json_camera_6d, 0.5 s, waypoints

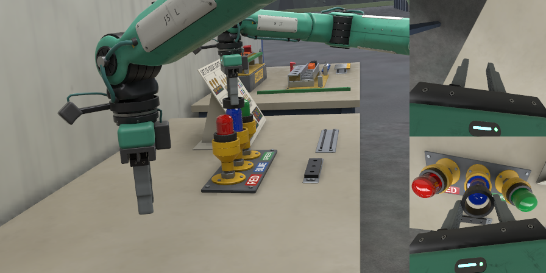R 77 -104 1436, 8 97 22, -6 -22 97, 57. L -87 93 771, 8 97 22, -8 -22 97, 34. Base. Camera 442, -8 -97 -23
{"right": {"position": [0.077, -0.104, 1.436], "rotation": [-0.995, 0.090, -0.042, -0.061, -0.220, 0.974], "gripper": 0.057}, "left": {"position": [-0.087, 0.093, 0.771], "rotation": [-0.993, 0.101, -0.064, -0.085, -0.217, 0.972], "gripper": 0.034}, "base": [0.000, 0.000, 0.000]}

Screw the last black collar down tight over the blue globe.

{"right": {"position": [0.079, -0.067, 1.445], "rotation": [-0.995, 0.090, -0.041, -0.060, -0.220, 0.974], "gripper": 0.054}, "left": {"position": [-0.087, 0.093, 0.772], "rotation": [-0.993, 0.101, -0.064, -0.085, -0.218, 0.972], "gripper": 0.034}, "base": [0.000, 0.000, 0.000]}
